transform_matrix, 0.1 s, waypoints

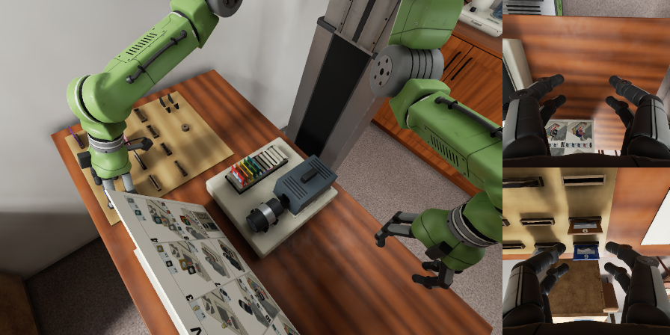R 652 -68 76, 30 0 -95, 0 100 0, 59, tips 19 -38 146, 18 37 147, -18 38 147, -18 -37 147. L 259 444 151, 0 0 -100, 0 100 0, 67, tips 18 41 146, 18 -41 146, -18 -41 146, -18 41 146. Base. Camera 600 329 623, -39 -39 -83, -78 62 8
right matrix: -0.955 -0.003 0.297 0.652 -0.001 1.000 0.004 -0.068 -0.297 0.003 -0.955 0.076; gripper: 0.059; thumb: 0.019 -0.038 0.146; index: 0.018 0.037 0.147; middle: -0.018 0.038 0.147; ring: -0.018 -0.037 0.147
left matrix: -1.000 -0.001 -0.003 0.259 -0.001 1.000 -0.004 0.444 0.003 -0.004 -1.000 0.151; gripper: 0.067; thumb: 0.018 0.041 0.146; index: 0.018 -0.041 0.146; middle: -0.018 -0.041 0.146; ring: -0.018 0.041 0.146
base: 0.000 0.000 0.000

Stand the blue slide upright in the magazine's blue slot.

right matrix: -0.960 -0.001 0.281 0.652 0.000 1.000 0.005 -0.068 -0.281 0.005 -0.960 0.057; gripper: 0.058
left matrix: -1.000 -0.001 -0.007 0.259 -0.001 1.000 -0.002 0.444 0.007 -0.002 -1.000 0.151; thumb: 0.018 0.042 0.146; index: 0.018 -0.042 0.146; middle: -0.018 -0.042 0.146; ring: -0.018 0.042 0.146
